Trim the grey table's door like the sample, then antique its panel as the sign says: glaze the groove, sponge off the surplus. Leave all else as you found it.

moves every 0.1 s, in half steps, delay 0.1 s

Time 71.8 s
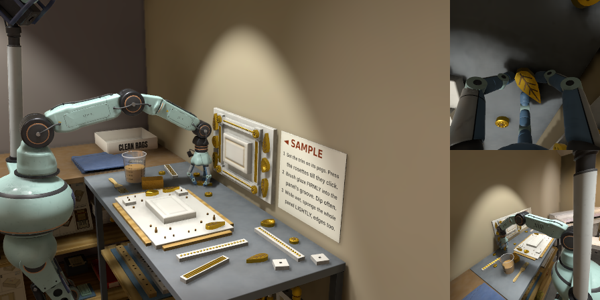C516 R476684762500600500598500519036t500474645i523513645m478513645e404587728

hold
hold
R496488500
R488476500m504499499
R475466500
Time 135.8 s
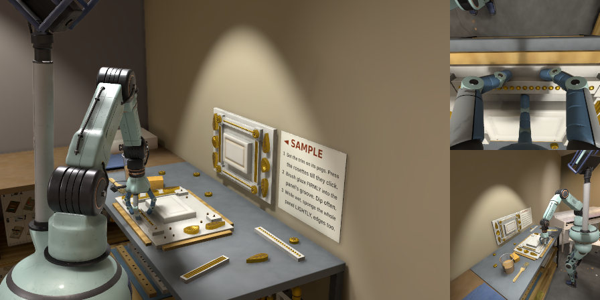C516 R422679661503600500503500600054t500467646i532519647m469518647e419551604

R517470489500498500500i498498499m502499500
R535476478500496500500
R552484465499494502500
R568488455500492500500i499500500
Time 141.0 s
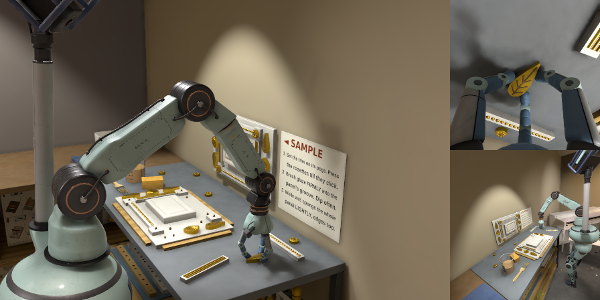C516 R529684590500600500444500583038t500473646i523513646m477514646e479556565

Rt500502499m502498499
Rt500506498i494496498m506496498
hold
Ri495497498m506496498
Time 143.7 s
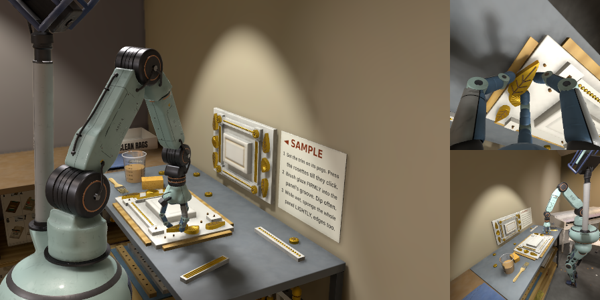C516 R461671619500600500444500583034t500473646i520512646m479513646e441534579

R474500511
R488500505
hold
R500500500502500501500
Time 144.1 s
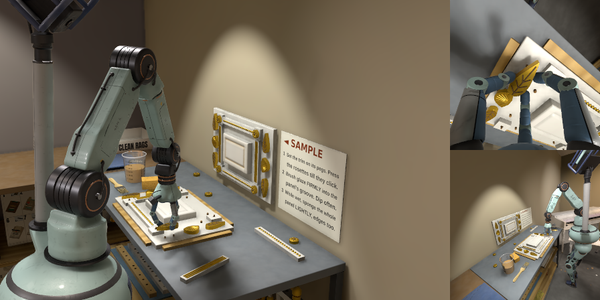C516 R454671621501600500444501583034t500473646i520512646m479513646e437534581

hold
Ri498496498
hold
R502508501
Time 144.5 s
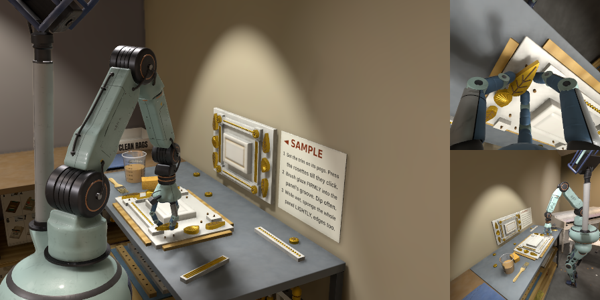C516 R454671621500600500444500583034t500473646i520511646m479513646e437534580

R504518502
R504522502
R502520501500498500500
R502516501
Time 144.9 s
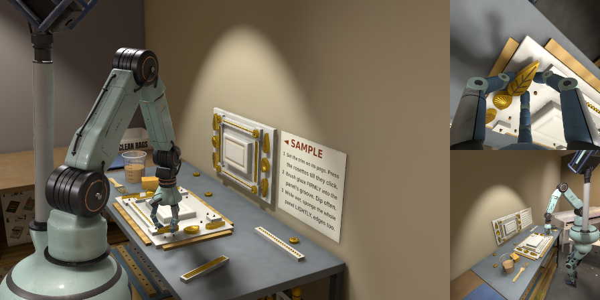C516 R454675622500600500444500583034t500473646i520511646m479512646e439536582

R500514500
R501514498
R501512498
R500512500
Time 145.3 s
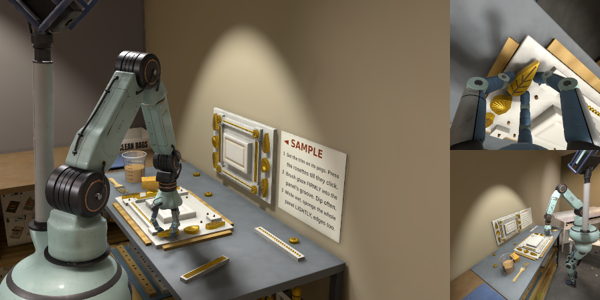C516 R455678622500600500443500582034t500473646i520511646m479512646e440538585

R500510500
R500506500i498497500m503494498
hold
hold
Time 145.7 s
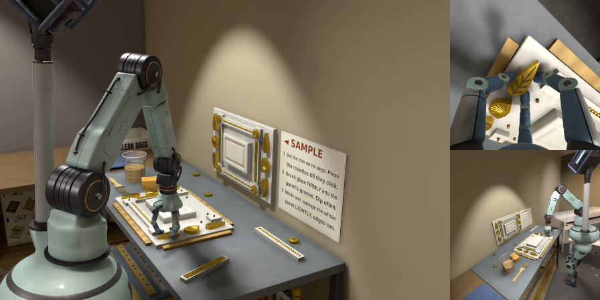C516 R455680622500600501443500582034t500473646i521511646m479512646e441539586

Rt500503499i499498499m502497499
Rt500501500i500500499m501500500
Rt500498500i502501499m498501500
Rt500496500i504502500m496502500
hold
Rt500498500i504502500m496502500
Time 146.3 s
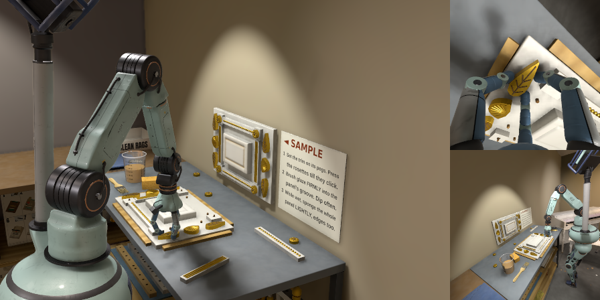C516 R455680622500600501443500582039t500471647i522513646m477514647e440539586

Ri503502500
hold
R500494500i501501501
R500482500
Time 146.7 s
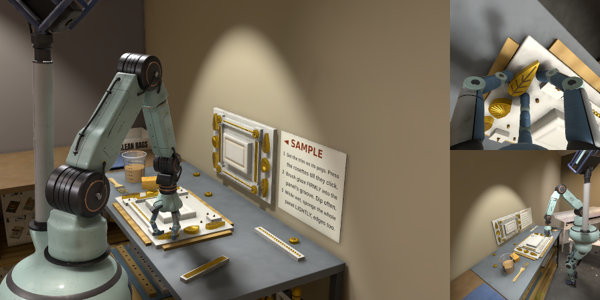C516 R455680622500600501443500582046t500469647i526515646m473516647e441539586

R501472498498502499500
R503468495498504499500
R511470481500508500500t500495500i505503500m495503500
R522476464500514500500
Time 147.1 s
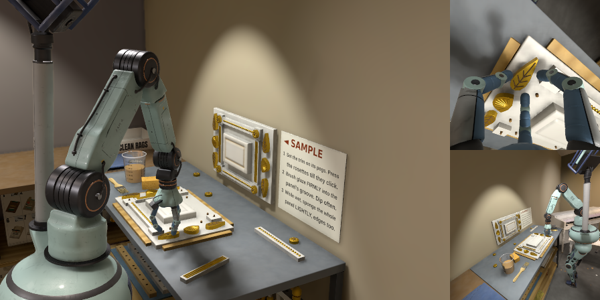C516 R455675621501600500444501583046t500469647i527515647m473516647e439536582

R534482446500522500500
R547488428500530500500t500498500
R554494418500538500500
R557498413499546502500
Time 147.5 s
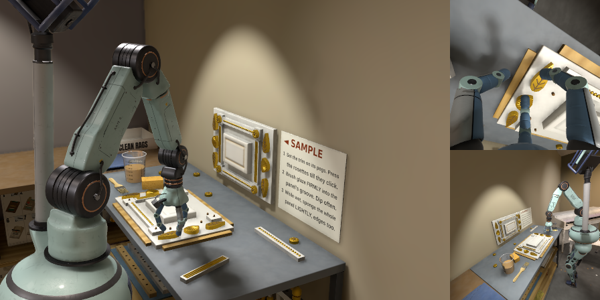C516 R462670610500600500458500591057t500464647i531518647m468518647e442531574

R557498408497550501500
R559500409498550499500
R555500414498546499500
R554500415498542499500
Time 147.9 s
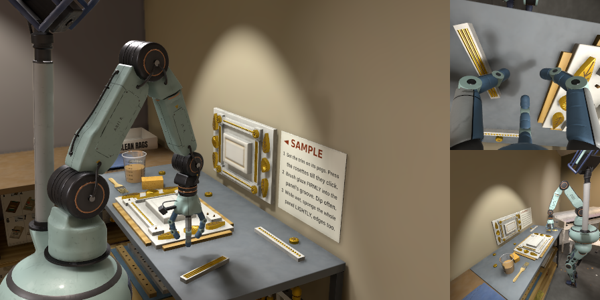C516 R475670590500600500493500600057t500463647i532518647m468519647e448529564

R549502424498534499500
R541504438498526499500
R529506456498516499500
R518508471498508499500
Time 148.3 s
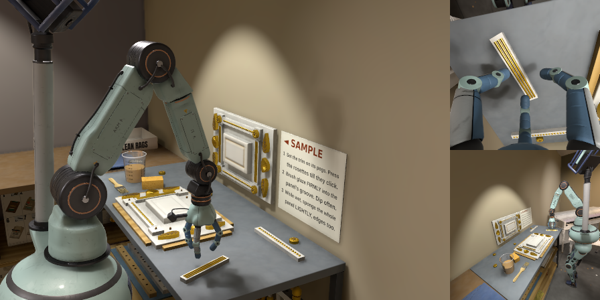C516 R485671574500600500520500598058t500463647i532518647m468519647e454529555

R511506483498504499500
hold
hold
hold
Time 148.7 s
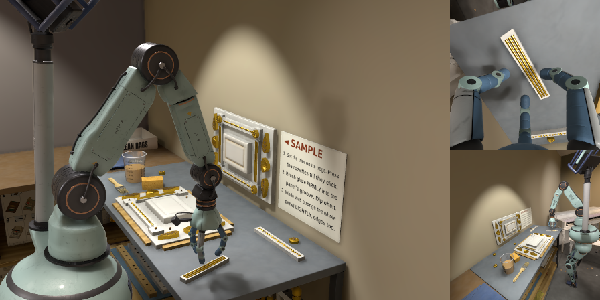C516 R488672569500600500524500597058t500463647i532518647m468519647e456530554

R501508503
R503518504
R503530506
R503538506
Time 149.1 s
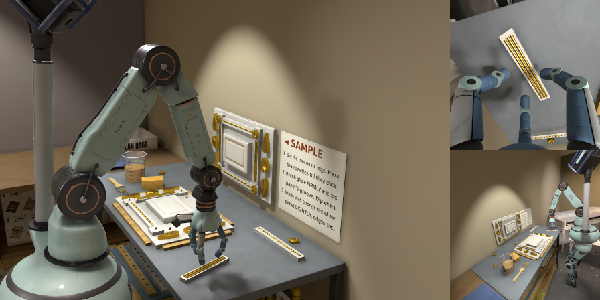C516 R488674570500600499524501597058t500463647i532518647m468519647e458531555

R504540505
R503536504
R501528503
R500520500
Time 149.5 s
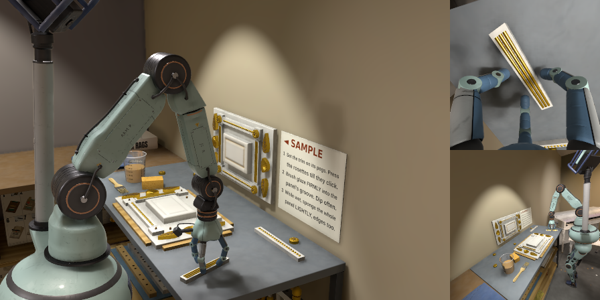C516 R489682571500600499524501597058t500463647i532518647m468519647e464537558

R498510499
hold
R500500500
Rt500506500i494497500m505497500
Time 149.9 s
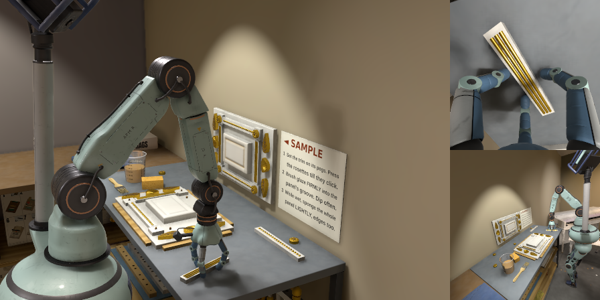C516 R489685571500600499524501597058t500463647i532518647m468519647e466539559

Rt500512500i489494500m510494500
Rt500512500m510494500
Rt500504499i495497499m505497499
Rt500504498i493496497m506496497
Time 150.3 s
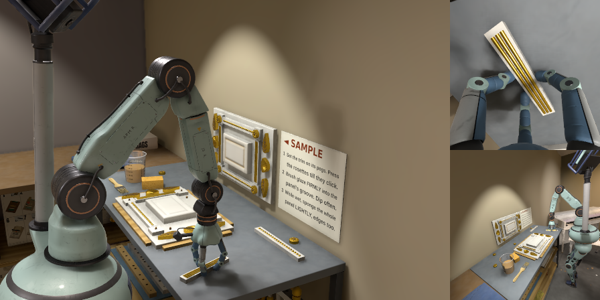C516 R489685571500600499524501597039t500473647i524514647m476514647e466539559

hold
Rt500506498i492495497m507497498
Rt500506499m506499499
hold
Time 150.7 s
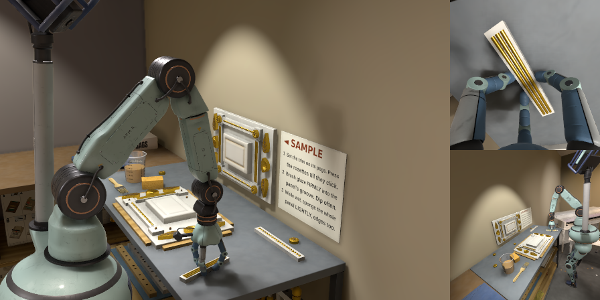C516 R489685571500600499524501597037t500474646i523513646m477512646e466539559

R500498500m506499499
R500488500503502499500
R500476500
R497464505500502500500
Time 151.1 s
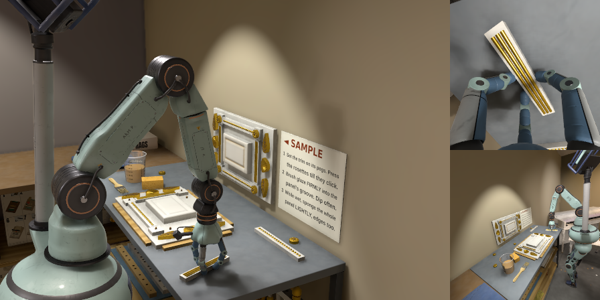C516 R489683571500600500525499597036t500475646i523514647m477513647e465538559

R495456518499504502500
R489458540500506500500
R482464561500506500500
R476474580500508500500
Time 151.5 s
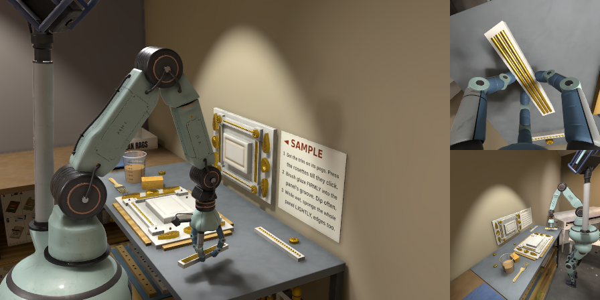C516 R487674577500600500528500596036t500475646i523514647m477513647e458533558

R473486590500510500500m507499498
R471494598500512500500
R472498596500512500500
R471500598502514501500
